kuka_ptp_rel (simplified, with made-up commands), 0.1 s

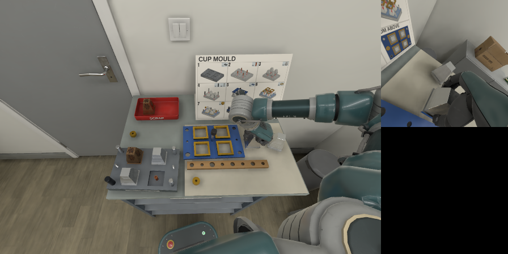R joints 85 69 -115 117 -118 100 -19, 373 -370 79, -1 0 -100, -31 -95 1, 45, tips 15 14 125, 24 74 125, 6 74 125, -10 41 58, -22 41 53. Torso joints 788. Base. Head -16 55. Camera 123 -25 648, 55 -15 -82, -27 -96 0

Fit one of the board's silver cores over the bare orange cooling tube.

PTP_REL {A1 1.02, A2 0.69, A3 0.69, A4 1.04, A5 0.60, A6 1.30, A7 -0.66}
GRIP(30.5)
SET_thumb({thumb_x -0.2, thumb_y 1.1, thumb_z -0.9})
SET_ring({ring_x 0.1, ring_y 0.8, ring_z -1.0})
SET_little({little_x -0.2, little_y 0.4, little_z -0.9})
